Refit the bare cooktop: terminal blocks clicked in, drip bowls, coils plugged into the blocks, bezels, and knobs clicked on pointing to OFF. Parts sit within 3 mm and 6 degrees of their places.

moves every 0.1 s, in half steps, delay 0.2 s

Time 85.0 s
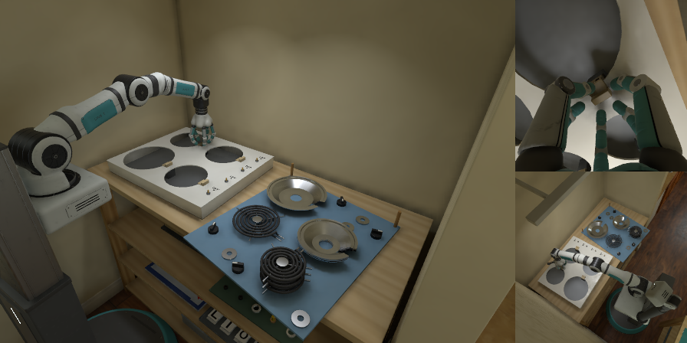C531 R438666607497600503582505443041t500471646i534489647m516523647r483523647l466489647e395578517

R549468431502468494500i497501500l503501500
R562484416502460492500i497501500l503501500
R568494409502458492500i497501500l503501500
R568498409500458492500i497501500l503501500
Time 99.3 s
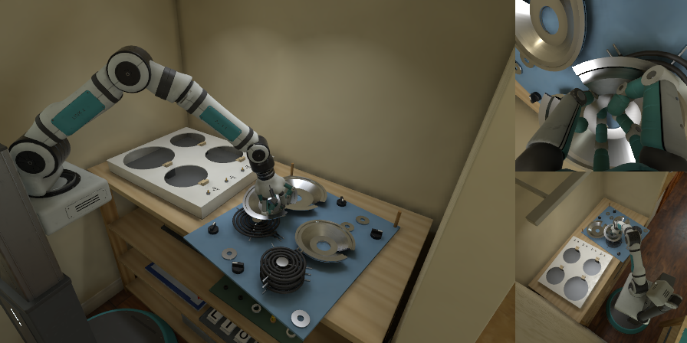C531 R521666469529595506433516573013t500485650i525492607m504513647r492512648l475492608e424545451

R392492571495496509500
R392490571493496509500
R394490571493496509500
R394492573495496509500
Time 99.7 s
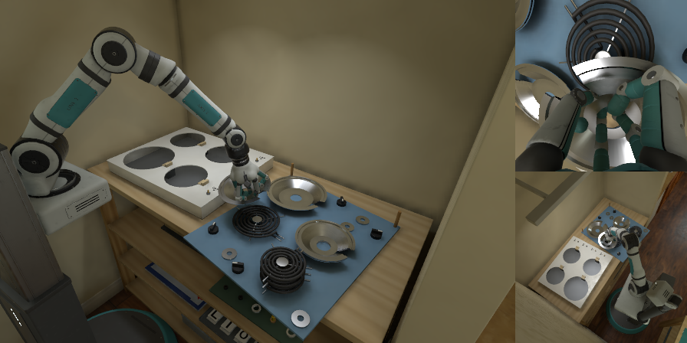C531 R498664485524597503430515570013t500485650i525493607m504513647r492512648l475492608e413535459

R394492571495496509500
R394490571493496509500
R394490571493496509500
R394492571495496509500
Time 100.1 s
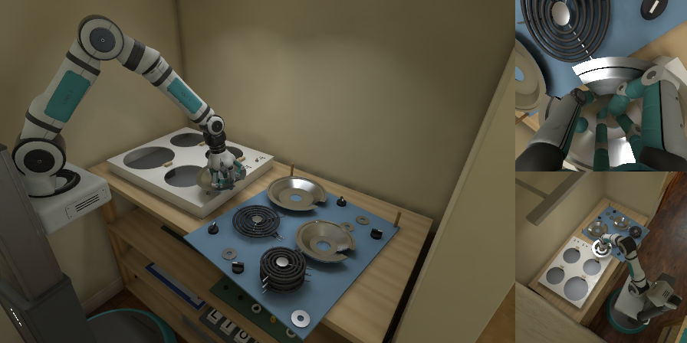C531 R475663501518598499427514567013t500485650i525493607m504513647r492512648l475492608e402529466

R397494570495496509500
R397496570495496509500
R409500563495498509500
R423506551496498507500
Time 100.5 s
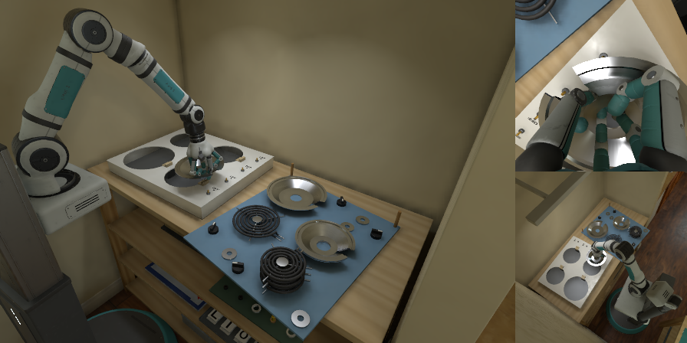C531 R452661517513599494425514564013t500485650i525493607m504513647r492512648l475492608e392526473

R448514535498498506500
R472518519499498504500
R488514507
hold
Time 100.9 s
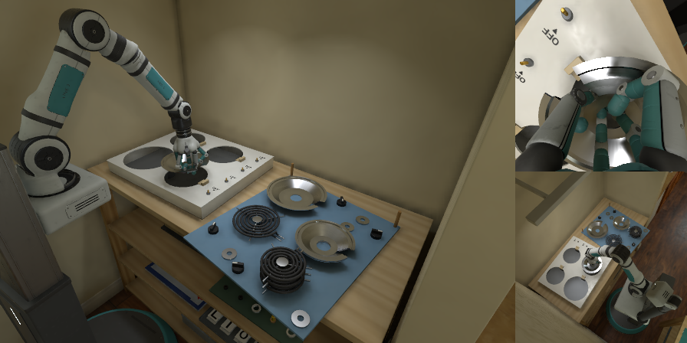C531 R437664527509599491423513563013t500485650i525493607m504513647r492512648l475492608e387526479

R501498498
hold
hold
hold
